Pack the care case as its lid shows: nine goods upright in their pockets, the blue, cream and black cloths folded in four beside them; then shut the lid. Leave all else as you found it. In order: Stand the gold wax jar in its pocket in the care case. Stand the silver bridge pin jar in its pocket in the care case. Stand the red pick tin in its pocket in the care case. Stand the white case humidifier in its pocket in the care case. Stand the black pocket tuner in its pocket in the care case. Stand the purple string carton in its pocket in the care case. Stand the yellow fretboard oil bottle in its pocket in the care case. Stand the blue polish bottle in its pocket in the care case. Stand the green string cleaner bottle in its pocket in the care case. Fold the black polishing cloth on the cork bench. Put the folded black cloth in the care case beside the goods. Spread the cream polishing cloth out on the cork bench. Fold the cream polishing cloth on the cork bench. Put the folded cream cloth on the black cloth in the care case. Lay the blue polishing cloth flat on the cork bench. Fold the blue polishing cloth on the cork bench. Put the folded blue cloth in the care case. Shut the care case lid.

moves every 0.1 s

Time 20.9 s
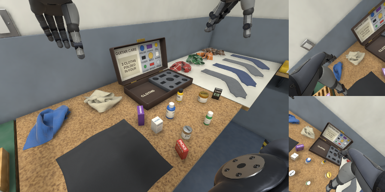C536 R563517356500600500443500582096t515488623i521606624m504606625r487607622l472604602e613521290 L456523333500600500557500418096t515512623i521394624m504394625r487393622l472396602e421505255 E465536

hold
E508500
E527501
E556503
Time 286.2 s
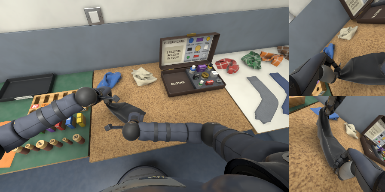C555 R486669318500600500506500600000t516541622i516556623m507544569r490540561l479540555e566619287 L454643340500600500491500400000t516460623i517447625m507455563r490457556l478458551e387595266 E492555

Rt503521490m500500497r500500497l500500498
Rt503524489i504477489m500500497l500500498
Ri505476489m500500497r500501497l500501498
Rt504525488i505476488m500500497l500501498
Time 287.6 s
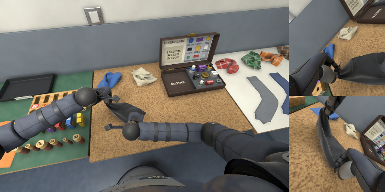C555 R486669318500600500506500600000t515541622i516556623m507545563r490543556l478542551e566619287 L454643340500600500491500400000t516460623i517447625m507455563r490457556l478458551e387595266 E492555

R507489504500497500500 L501495502500501500500
R511481508500496500500 L502492503
R514475510500495500500 L502490503500501500500e499493506
R516473510500494500500i505474487 L502489503500502500500
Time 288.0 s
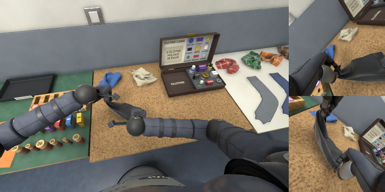C555 R490662320500600500500500600000t515542622i516556623m507545563r490543556l478542551e572616290 L455641341500600500490500400000t516460623i517447625m507455563r490457556l478458551e387593268 E492555

R516473510500494500500 L501489504
R516474512500495500500e520484511 L502490504500501500500
R516475513500495500500t504527486e520483511 L503490505500501500500
R517478517500495500500i505474486e520483510 L504491507
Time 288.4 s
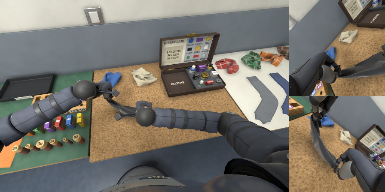C555 R497651325500600500492500600000t516541622i517555624m507545563r490543556l478542551e580610294 L456636343500600500488500401000t516460623i517447625m507455563r490457556l478458551e387591270 E492555

R517481520500495500500 L505493509500501500500
R517483522500495500500 L506493509
R517483522500496500500 L506493509
R517483523500496500500 L506493509
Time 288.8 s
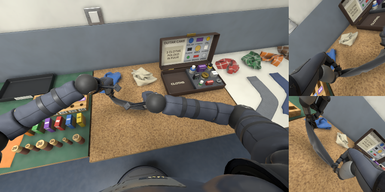C555 R504643334500600500485500599000t515541622i516555624m507545563r490543556l478542551e588603297 L458633346500600500487500401000t516460623i517447625m507455563r490457556l478458551e389591274 E492555

R517483522500496500500 L505493509
R518482522500496500500 L505493509500501500500
R518483522500495500500 L506494509
R517483522500495500500 L506494509
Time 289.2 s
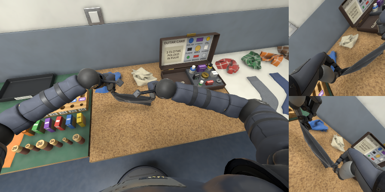C555 R512636344500600500479500598000t515541622i516555624m507545563r490543556l478542551e596596299 L460630350500600500486500401000t516460623i517447625m507455563r490457556l478458551e392590277 E492555

R517483523500496500500 L506494510
R516487525500497500500e512483504 L507495512
R515491527500497500500 L509496515
R515494528 L511497517
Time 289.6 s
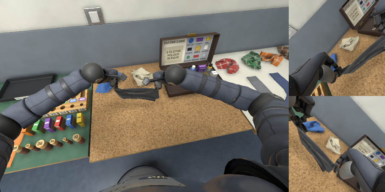C555 R518630354500600500473500596000t515541622i516555624m507545563r490543556l478542551e600589300 L464628355500600500486500401000t516460623i517447625m507455563r490457556l478458551e396589282 E492555

R515495529501498500500 L511498519
R515495529501498500500 L511499519
R514494528500498500500 L510498517
R512496523 L508498514
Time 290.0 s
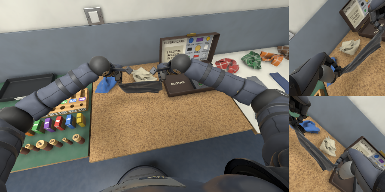C555 R525628366500600500471500596000t516541622i516555624m507545563r490543556l478542551e601586301 L469627363500600500486500401000t516460623i517447625m507455563r490457556l478458551e403589287 E492555

R509497517501499500500 L506499510
R505498508 L502499505
R502499502
hold
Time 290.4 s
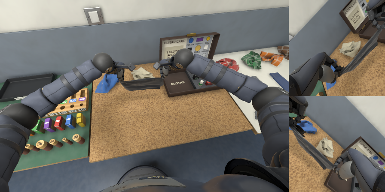C555 R527627371499600500470500595000t516541622i516555624m507545563r490543556l478542551e601585302 L470627366500600500486500401000t516460623i517447625m507455563r490457556l478458551e405588289 E492555

hold
hold
hold
hold
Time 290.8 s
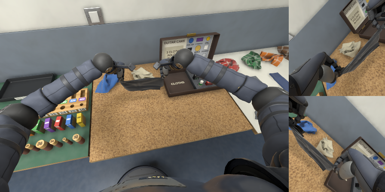C555 R527627371499600500470499595000t516541622i516555624m507545563r490543556l478542551e602585302 L471627366500600500486500401000t516460623i517447625m507455563r490457556l478458551e405588289 E492555

hold
hold
R500501500 L498501500500497500500
L498501501500492500500
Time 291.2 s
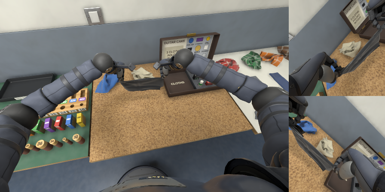C555 R527627371499600500470499595000t516541622i516555624m507545563r490543556l478542551e602585302 L470627366501600500488500401000t516460623i517447625m507455563r490457556l478458551e406589290 E492555

R500501501 L498501501500487500500
R500501502 L498500502500483500500
R500501502 L498501502500482501500e511500506
R499501502 L498501503500481501500
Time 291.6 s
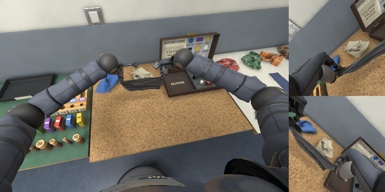C555 R527627372499600500470499595000t516541622i516555624m507545563r490543556l478542551e601585302 L470627367500600500510500401000t516460623i517447625m507455563r490457556l478458551e410590291 E492555

R499501502 L498500503500481500500
R499501503 L498500502500482500500
R499501503 L498501502500482500500
R499501502 L499501502500482500500
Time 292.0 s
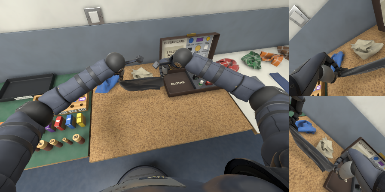C555 R526628373500600500470500595000t516541622i516555624m507545563r490543556l478542551e600585303 L469628368500600500537500407000t515460623i517447625m507455563r490457556l478458551e416591293 E492555

R500500502 L498501503500481501500
R500500503 L499500503500482501500
R500500503 L499500503500482500500
R499501503 L499500502500482500500
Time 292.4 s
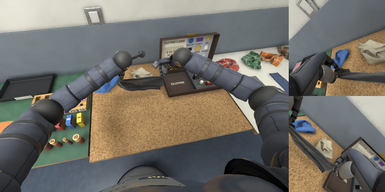C555 R526628375500600500470500595000t516541622i516555624m507545563r490543556l478542551e599585303 L468628370500600500561500421000t515460623i517447625m507455563r490457556l478458551e423591296 E492555

L498501502500481500500e517497507
R499500502 L498500503500482500500
R499500502 L499500502500485500500
R499500502 L500500501500490501500
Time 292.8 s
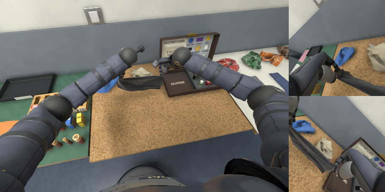C555 R526628376500600500470500595000t516541622i516555624m507545563r490543556l478542551e599585304 L468628371500600500579500439000t515460623i517447625m507455563r490457556l478458551e430590298 E492555

L499500500500495501500
L499500500500498500500
hold
L500500500
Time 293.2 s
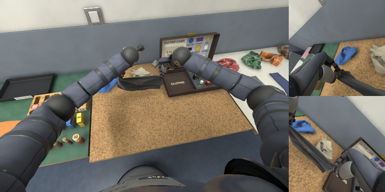C555 R526628376500600500470499595000t516541622i516555624m507545563r490543556l478542551e598585304 L467628371500600500582500443000t515460623i517447625m507455563r490457556l478458551e432590299 E492555

hold
hold
hold
hold
hold
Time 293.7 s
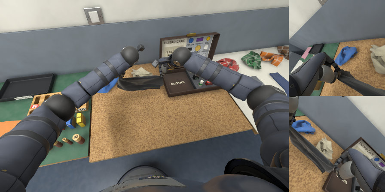C555 R526628376500600500470499595000t516541622i516555624m507545563r490543556l478542551e598585304 L467628371500600500582500443000t515460623i517447625m507455563r490457556l478458551e432590299 E492555

R500504501 L500504500501501500500
R500509501502500500500 L499509501502501500500
R500516502504500500500 L499515502504501500500
R500519502505500500500 L499519503505502500500
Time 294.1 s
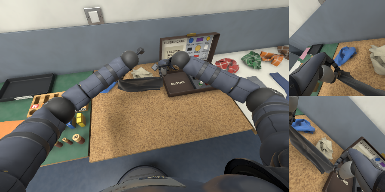C555 R526633377500600504470496595000t516541622i516555624m507545563r490543556l478542551e598587303 L467633372500600504581503441000t515460623i517447625m507455563r490457556l478458551e431592297 E492555

R500521500505500501500 L499521500505502501500
R500520497506500501500e503507492 L499520497506501501500
R501518492506500500500e506507490 L500517491506501500500
R501515486505500500500 L501515486505501500500
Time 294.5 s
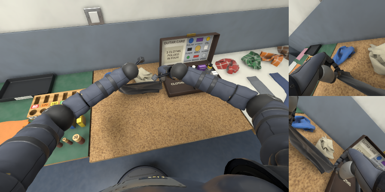C555 R526641375499599512470488595000t516541622i516555624m507545563r490543556l478542551e599591299 L467641370499599512580508440000t515460623i517447625m507455563r490457556l478458551e429597293 E492555

R501514482505500501500 L501515483505500501500
R502514482506500501500 L501515483506499501500
R502515483506500500500 L502515483505500500500
R502515484505500500500 L502515483505500500500e492509489
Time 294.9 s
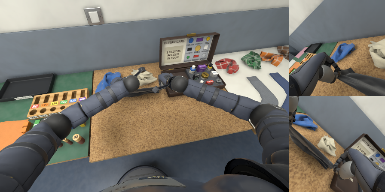C555 R526647368498598520470480593000t516541622i516555624m507545563r490543556l478542551e603596293 L468647363499598520580513441000t515460623i517447625m507455563r490457556l478458551e426603288 E492555

R501514483504500500500 L501514483504500500500
R501514482504500500500 L501514483504500500500
R501514482504500500500 L502514482504500501500
R502514482504500501500 L501514482504500501500
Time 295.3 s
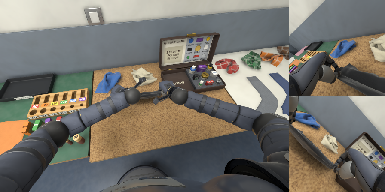C555 R527654361498597526470475592000t516541622i516555624m507545563r490543556l478542551e605600286 L469654356498596526579518442000t515460623i517447625m507455563r490457556l478458551e423607283 E492555

R502513482504500501500 L502514482504500500500
R502514483504500500500 L502514482504500500500
R501513482503500500500 L501513482503500500500
R501513481503500500500 L501513482502500501500
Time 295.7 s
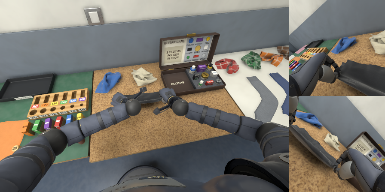C555 R528659354497595530470470591000t516541622i516555624m507545563r490543556l478542551e607604280 L469659349498595531579520443000t515460623i517447625m507455563r490457556l478458551e421612278 E492555

R502512481e504505488 L501512482502500501500e496506492
R502512481502500500500e504504489 L502511481502500500500
R502511482 L502511481502500500500
R501511481501500500500 L501511481
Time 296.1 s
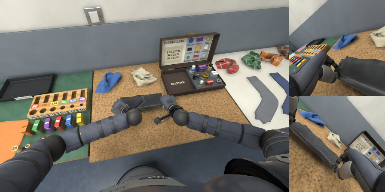C555 R528664345497594533470468590000t516541622i516555624m507545563r490543556l478542551e608606274 L470664340497594534579523443000t515460623i517447625m507455563r490457556l478458551e420614274 E492555

R501509480501500500500 L501509480501500500500
R502507480 L501507480
R502505484 L502505484
R501504489 L502504488
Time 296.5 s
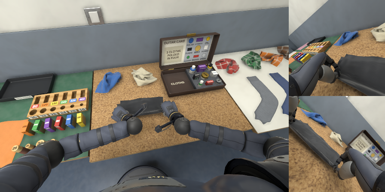C555 R529667338497594534470467589000t516541622i516555624m507545563r490543556l478542551e610607269 L470667333497594535579523444000t515460623i517447625m507455563r490457556l478458551e419617269 E492555

R500502494
hold
L499500500
R500500500
Rt503525489i505476488 Li505529484
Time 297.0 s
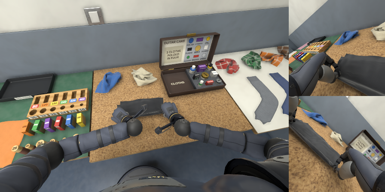C555 R529667337497594534470467590000t515541622i516555624m507545563r490543556l478542551e610607268 L470667332497594534579523444000t515460623i517447625m507455563r490457556l478458551e419617268 E492555

R501499498t503520492i504480491 L501499499t503477490i504522489m500500502r500501502l500501501
R501499497t502518493i503482492 L503499498t501494497i500506497m500501504r500502507l500501503
R501499497t501512495i502486495m500500502r500499502l500499501 L503498498t501505501i499494501m500503508r500502506l501503506
R501498497t500499500i500498499m500499507r500499504l500499503 L503498498t501506501i499493501m499501508l501502507
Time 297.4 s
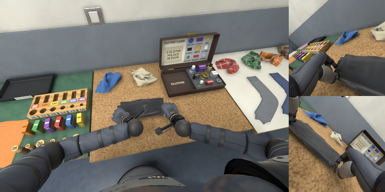C555 R529667336497594534470467589000t515542623i516556624m507545564r490543557l478541552e610607267 L471667332497594534579523444000t515462623i516444625m507457569r490459562l479461556e419618268 E492555

R501498497t500490501i499506501r500497507l501498507 L503498498t501511501i499489501r500500502
R501498496t500490501i499507501m499499509r500498508 L503498497t500506501i499494501m500499504r500500502
R501498496t500486501i499511501r500499505 L503498498t500507500i499494500r500500502e501498503
R501498497t500493501i499505501r500500502l500500502 L503498498t500503500m500500501r500500502
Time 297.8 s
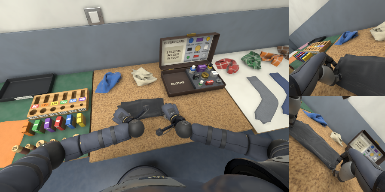C555 R530666334497594534470467589010t515529624i515565625m506543574r490540565l479539558e611607267 L472666331497594535579523444010t515471624i515436626m506456574r490460564l479461559e420618269 E492555

R502498497t500493500i500506500r500500501 L503498498t500505500i500495500r500500502
R501499497i500504500r500500501l500500501 L503499498
R501499498t500497500 Lt500503500i500497500
L500500499
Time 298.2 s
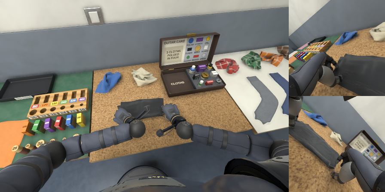C555 R530665334497594534470467589017t515524624i515569625m506543574r490540566l479539559e612606266 L473665330497594534579523444016t515475624i515432626m506456574r490460566l479461559e421618269 E492555

hold
hold
hold
R500495499499499500500 L499494499498503501500t500501500i500499500
R500488499497498500500t500498500i499502500 L498488498497506502500t500502500i500497500
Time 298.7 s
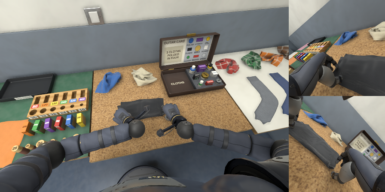C555 R530664333497594533469468590017t515524624i515569625m506543574r490540566l479539559e612606266 L473664330497594533577523441018t515476624i515431626m506456574r490460566l479461559e420617269 E492555

R501481499495498499500 L497481496495510502500
R503477499494497498500t500497500i500503500 L496477495493514503500t500503500
R503477499493496498500i500502500e510481514 L495477497493516504500
R504479501494496499500i500502500e509481514 L494480499494516503500i499499500e477483508
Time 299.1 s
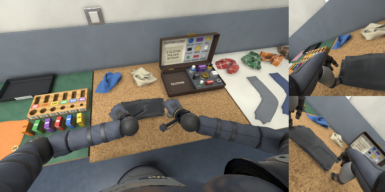C555 R532655333498597524465477590022t515521624i515572625m506543574r490540566l479539559e616599270 L472655328498597525563520425022t515479624i515428626m506456574r490460566l479461559e412613271 E492555

R505482504495497499500 L493483501495516502500e476481507
R505485505495497499500 L492484503495516502500t500501500i500498500
R505486505495497499500 L492485503495516502500i500499500
R506486505495497499500t500499500i500501500 L492486503495517502500i500499500
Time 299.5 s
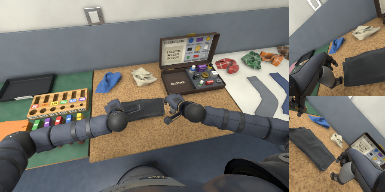C555 R534648334498598517460484590022t515521624i515573625m506543574r490540566l479539559e619593274 L468648328500598518542516411023t515480624i515427626m506456574r490460566l479461559e402605273 E492555

R506485506495497499500 L492486503496517501500
R505485506495497500500t500499500 L492485503496516501500t500501500i500499500
R505485506495497500500 L492485504496516501500
R505486505496497499500t501499500i500501500 L492486504495517502500t500501500i500499500e480476501
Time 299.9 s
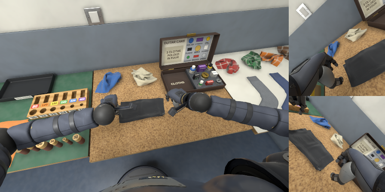C555 R536642337498599510456490589024t515520624i515574625m506543574r490540566l479539559e621586277 L465642330502599511519511402024t515480624i515426626m506456574r490460566l479461559e393597273 E492555

R505486505496497499500 L492486503495517502500e480475500
R505486505495497499500t500499500 L492486503495516501500t501501500i500499500e482477499
R506486506495497499500t500499500 L492486503495516501500e484478498
R506486505495497499500 L493486503496516502500t500501500
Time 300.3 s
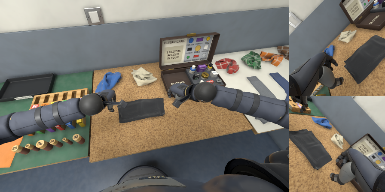C555 R538636338500600503452497588025t515519624i515575626m506543574r490540566l479539559e623581280 L462636331501600504494504400025t515481624i515425626m506456574r490460566l479461559e385587273 E492555

R505488504496498500500 L494489503497513501500
R503492503498499500500 L496492502497510501500
R502496502499499500500 L497495501
hold
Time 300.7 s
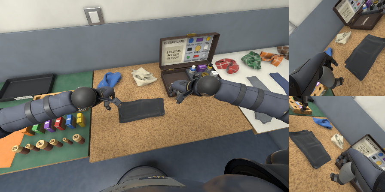C555 R540633339499600500450500587025t515519624i515575626m506543574r490540566l479539559e623578280 L460634331500600500483500402026t515481624i515425626m506456574r490460566l479461559e382581272 E492555

R500500500
hold
hold
B500500496
B500500488
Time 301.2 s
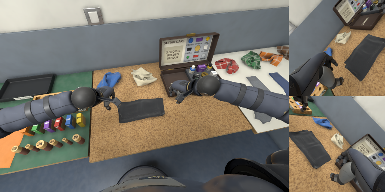C555 R540633339500600500450500587025t515519624i515575626m506543574r490540566l479539559e623578281 L460634331500600500483500401026t515481624i515425626m506456574r490460566l479461559e382581272 E492555

B500500478
B500500469
R502500500 L502500500 B500500461
L502500500500501500500 B500500453
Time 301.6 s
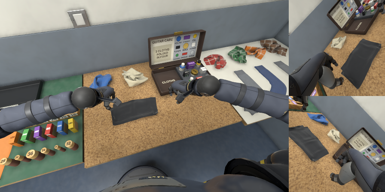C555 R540633339500600500450500587025t515519624i515575626m506543574r490540566l479539559e622578283 L460634331500600500483500402026t515481624i515425626m506456574r490460566l479461559e381581270 E492555

B500500446
B500500440
R501500499500501500500 B500500434
B500500429
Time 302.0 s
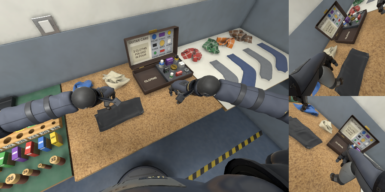C555 R540634339500600500451500587025t515519624i515575626m506543574r490540566l479539559e622578283 L460634331500600500482500402026t515481624i515425626m506456574r490460566l479461559e381581269 E492555

B500500424
L501499500 B500500421
B500500418
B500500416
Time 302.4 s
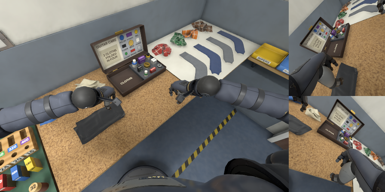C555 R540634339500600500451500587025t515519624i515575626m506543574r490540566l479539559e622578284 L461633331500600500482500402026t515481624i515425626m506456574r490460566l479461559e381581268 E492555

L500500500 B500500416
B500500416
B500500417
B500500419
